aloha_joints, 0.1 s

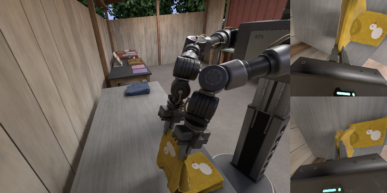R joints 91 -6 -107 41 -72 -1 62, 700 -59 259, 27 -6 -96, -94 21 -28, 7. L joints 96 -6 -129 43 -52 21 46, 730 73 258, 27 -7 -96, -94 22 -28, 7. Torso joints 885. Base. Camera 974 326 680, -38 -81 -45, -88 47 -9
[1.671, -0.102, -2.253, 0.743, -0.907, 0.375, 0.807, 0.07, 1.588, -0.112, -1.868, 0.713, -1.252, -0.010, 1.081, 0.07, 0.885, 0.000, 0.000, 0.000]

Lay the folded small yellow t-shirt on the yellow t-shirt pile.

[1.668, -0.111, -2.255, 0.733, -0.910, 0.378, 0.809, 0.04, 1.589, -0.102, -1.864, 0.726, -1.251, -0.015, 1.082, 0.04, 0.885, 0.000, 0.000, 0.000]
